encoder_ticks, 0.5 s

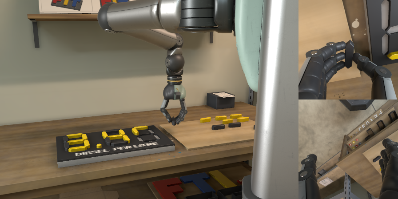R joints 129 36 -113 131 -70 24 94, 397 -145 277, 0 0 -100, 0 100 0, 126, tips 0 -75 145, 23 74 147, 0 74 147, -23 74 147. L joints 92 67 -110 111 -73 -6 59, 440 379 76, -1 0 -100, -28 96 1, 12, tips 0 16 144, 23 -13 147, 0 -13 147, -23 -12 147. Torso joints 784. Base. Camera -683 144 425, 93 28 -23, 29 -96 -1
3511,2454,766,3542,1248,2319,3112,126,0,-75,145,23,74,147,0,74,147,-23,74,147,3092,2816,802,3308,1213,1984,2716,12,0,16,144,23,-13,147,0,-13,147,-23,-12,147,784,0,0,2048

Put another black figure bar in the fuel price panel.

3510,2454,765,3541,1248,2317,3111,126,0,-75,145,23,74,147,0,74,147,-23,74,147,3103,2934,789,3292,1216,1985,2792,0,0,8,141,23,-9,145,0,-9,145,-23,-7,145,785,0,0,2048
